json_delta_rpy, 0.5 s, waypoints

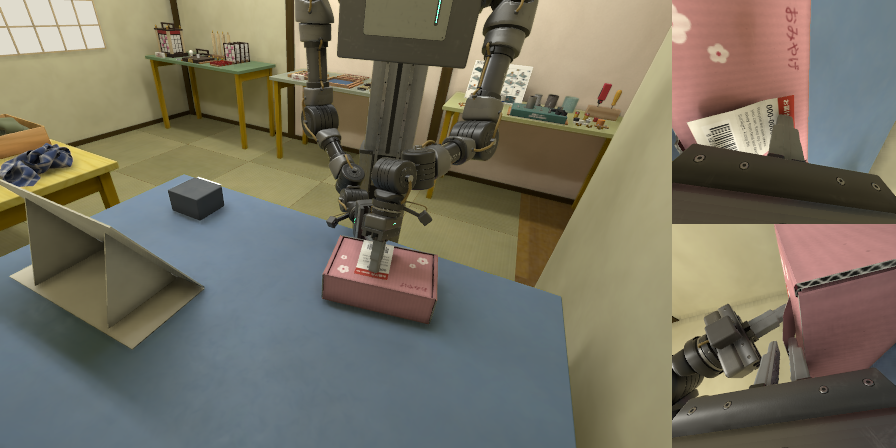R 486 16 98, 91 41 0, 0 0 -100, 14. L 570 22 92, 39 -5 -92, 85 -35 38, 0. Base. Camera 1165 24 586, -82 -14 -55, -20 98 6

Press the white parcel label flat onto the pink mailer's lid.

{"right": {"position": {"x": -43.4, "y": -20.5, "z": 3.5}, "rotation": {"roll": 0.1, "pitch": -0.2, "yaw": 0.0}, "grip": 0.20}, "left": {"position": {"x": 0.5, "y": 0.2, "z": -1.5}, "rotation": {"roll": 0.1, "pitch": 0.0, "yaw": 0.0}}}
